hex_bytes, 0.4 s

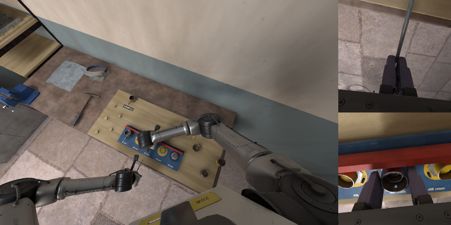R -118 765 81, 1 100 -1, 94 -1 -35, 42. L -201 768 -96, 0 100 0, 91 0 -42, 4. Base. Head -19 69. Camera 830, 0 93 36, 100 0 0

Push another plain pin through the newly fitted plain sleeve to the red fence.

8028018008107DC7FF65E80C7FA800800800800FFF800800800800800
